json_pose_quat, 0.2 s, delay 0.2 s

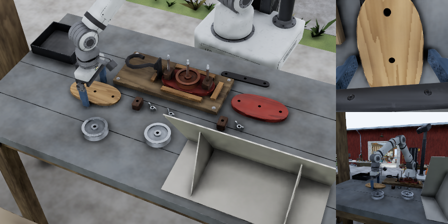R 617 -219 834, 0 0 -100, 99 17 0, 108. Base. Camera 1413 615 1932, -56 -39 -73, -53 84 -4
{"arm": {"position": [0.617, -0.219, 0.834], "rotation": [0.001, 0.646, 0.763, -0.001], "gripper": 0.108}, "base": [0.000, 0.000, 0.000]}

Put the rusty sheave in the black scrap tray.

{"arm": {"position": [0.616, -0.219, 0.874], "gripper": 0.096}}
